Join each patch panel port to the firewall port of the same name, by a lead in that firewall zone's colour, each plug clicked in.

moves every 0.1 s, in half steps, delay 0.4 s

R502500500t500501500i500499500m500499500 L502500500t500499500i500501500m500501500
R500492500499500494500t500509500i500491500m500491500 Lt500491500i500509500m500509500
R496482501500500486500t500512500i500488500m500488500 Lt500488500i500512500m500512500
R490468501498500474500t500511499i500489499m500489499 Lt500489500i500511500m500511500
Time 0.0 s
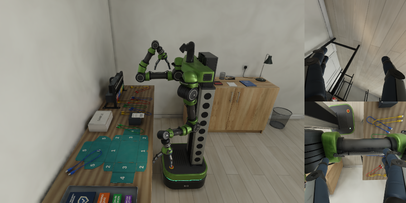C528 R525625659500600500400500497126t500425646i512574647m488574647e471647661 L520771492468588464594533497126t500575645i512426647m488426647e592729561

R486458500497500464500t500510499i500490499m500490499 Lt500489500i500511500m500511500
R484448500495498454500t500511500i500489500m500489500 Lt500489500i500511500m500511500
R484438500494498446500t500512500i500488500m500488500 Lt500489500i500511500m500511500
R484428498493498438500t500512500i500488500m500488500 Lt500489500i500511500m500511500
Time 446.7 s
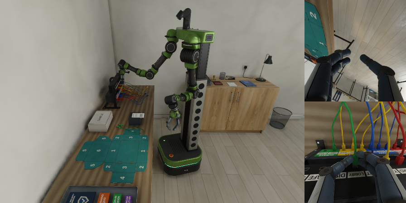C528 R410687733496599491508491401007t500487645i512511646m488512647e495656707 L540712528476588459593533517022t500520646i512481647m488481647e595670611

hold
hold
R496498500
hold
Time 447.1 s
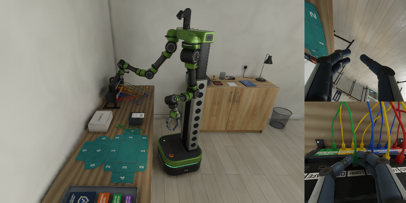C528 R409687733496599491508491401007t500487645i512511646m488512647e494655707 L540712528476588459593533517022t500520646i512481647m488481647e595670611

hold
R494500500501500508500t500511496i500491497m500489496
R492500499501500512500t500512495i500491496
R488500499501500512500
R484500501t500512495
R482500501
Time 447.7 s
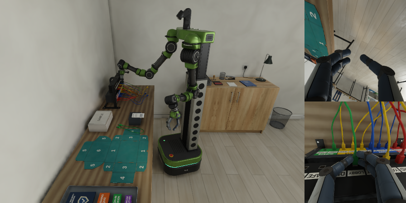C528 R409687733496599491508491401007t500487645i512511646m488512647e493655707 L540712528476588459593533517022t500520646i512481647m488481647e595670611

R480500501
R482500499
R478500499
hold
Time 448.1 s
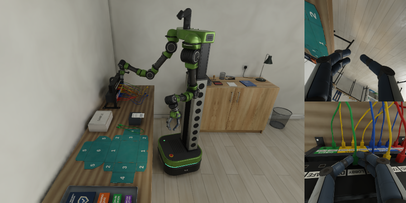C528 R408687733491599491509492401007t500488645i512511646m488512647e495656707 L540712528476588459593533517022t500520646i512481647m488481647e595670611

hold
hold
hold
R492500499
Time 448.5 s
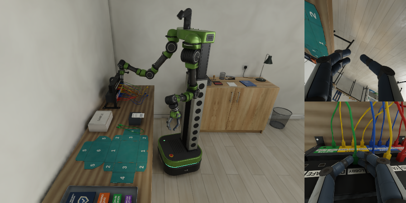C528 R407687733492599491509492401007t500488645i512511646m488513647e494655707 L540712528476588459593533517022t500520646i512481647m488481647e595670611

R500500500
R502502498t500507497i500495498m500493497
Rt500499500i500502500m500501499
Rt500493501i500507501m500506500
Rt500492501i500508501m500507500
Rt500493501i500508501m500507500
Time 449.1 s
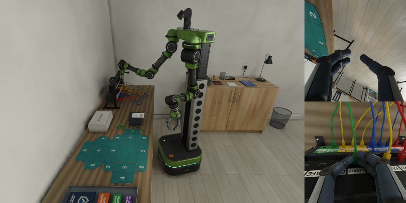C528 R407687733491599491509492401007t500488645i512511646m488513647e494656707 L540712528476588459593533517022t500520646i512481647m488481647e595670611

Rt500497500i500504500m500506500
R502496500i500501500
Rt500501500i500499500m500504501
Rt500501500
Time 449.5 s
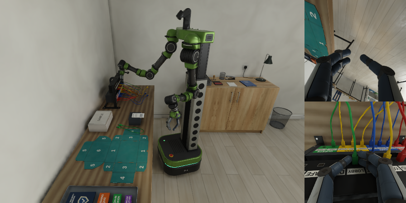C528 R407688732491599491509492401017t500482646i512516646m488516646e495656706 L540712528476588459593533517022t500520646i512481647m488481647e595670611

hold
Rm500501500
hold
Rm500499500
hold
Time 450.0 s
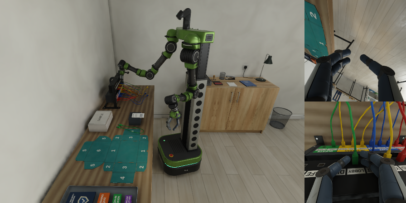C528 R407687733490599491509492401023t500480646i512519647m488521647e495656706 L540712528476588459593533517022t500520646i512481647m488481647e595670611

R508488501
R516468501498502502500m500498500
R532450504496512506500
R550440505491526511500
R568450507489540519500
R584470508484552523500
R594492508484558527500
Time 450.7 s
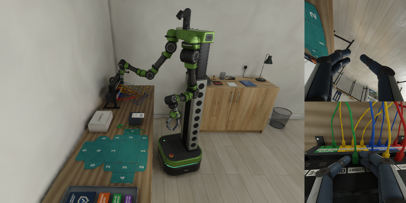C528 R408685733490599491508492401023t500480646i512519647m488520647e495656707 L540712528476588459593533517022t500520646i512481647m488481647e595670611

R598508509486562531500
R599520511488562533500
R597528513488562533500
R595536515486564531500
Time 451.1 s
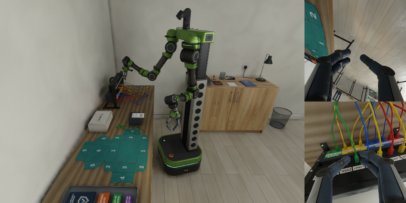C528 R418678734477597488488485402022t500480646i512519647m488519647e502660707 L540712528476588459593533517022t500520646i512481647m488481647e595670611

R591542518484564527500
R587546520484566525500
R585548524485566521500
R583550524485568519500
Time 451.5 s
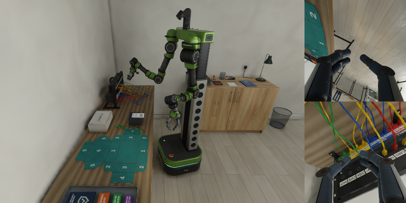C528 R433681736457590493459473413022t500480646i512519647m488519647e519669705 L540712528476588459593533517022t500520646i512481647m488481647e595670611

R581550524485568517500
R581550524485570515500
R579550523487568515500
R577548521489566515500
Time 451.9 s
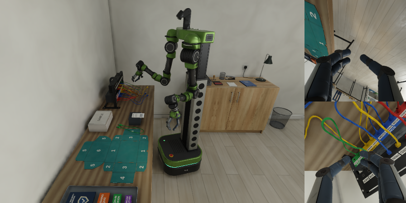C528 R446688739444583504436459435022t500480646i512519647m488519647e537673702 L540712528476588459593533517022t500520646i512481647m488481647e595670611

R571546521493562514500
R563540518493556514500
R555536516495548510500
R541526511497536508500
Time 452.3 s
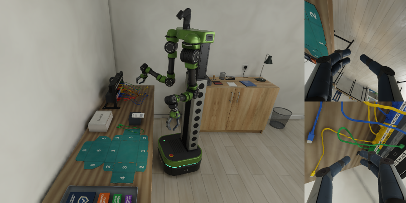C528 R459696743441578519421449466022t500480646i512519647m488519647e551674697 L540712528476588459593533517022t500520646i512481647m488481647e595670611

R526516506498522504500
hold
hold
R502500500500500500500
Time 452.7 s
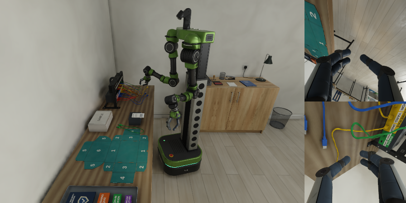C528 R468703747444575534419442492022t500480646i512519647m488519647e560673693 L540712528476588459593533517022t500520646i512481647m488481647e595670611

hold
hold
R502492500e500494500 L502494500e500494500
R502482500e500482500 L502482500e500482500
R502466500e500466500 L502466500e500468500
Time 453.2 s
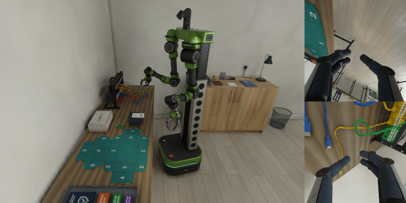C528 R471704747445575537419441498022t500480646i512519647m488519647e563673691 L540712528476588459593533517022t500520646i512481647m488481647e595670611

R500452500e500454500 L500452500e500454500
R500438500e498446502 L500438500e498446498
R500432500e498444502 L500432500e498444498
R502434500e498444500 L502434500e498444500
R502440500e500444500 L502440500e500444500
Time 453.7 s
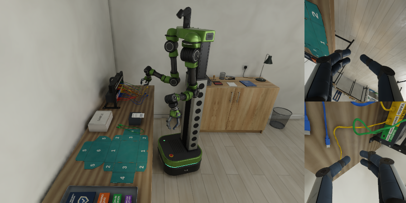C528 R471701747445575537419441498022t500480646i512519647m488519647e563671691 L540709528476588459593533517022t500520646i512481647m488481647e595668611

R502442500e500444500 L502442500e500444500
R502442500e500444500 L502444500e500444500
R502442500e500444500 L500442500e500444500
R502444500e500444500 L500446500e500444500
